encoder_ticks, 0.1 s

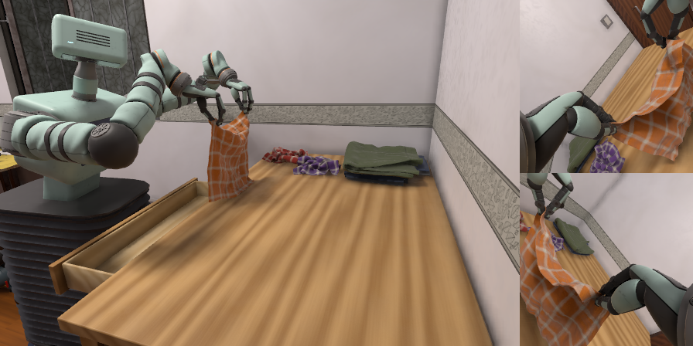R joints 97 41 -39 120 102 -140 121, 534 -35 1017, 25 4 -97, 95 16 25, 0, tips 14 35 104, 18 46 106, 5 42 105. L joints 94 80 -46 119 99 -79 64, 563 165 1018, 22 -11 -97, -87 42 -24, 0, tips 12 -35 105, 18 -41 105, 3 -37 105. Torso joints 115. Base. Camera 843 -876 1160, -22 93 -31, 98 21 -4
3152,2518,1608,3412,3203,458,3427,0,14,35,104,18,46,106,5,42,105,3121,2962,1527,3407,3176,1154,2781,0,12,-35,105,18,-41,105,3,-37,105,115,0,0,2048

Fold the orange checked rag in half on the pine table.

3126,2575,1637,3449,3239,460,3425,0,17,64,88,16,24,94,4,34,100,3163,2914,1496,3418,3154,1102,2872,0,17,-67,86,15,-20,93,5,-27,98,116,0,0,2048
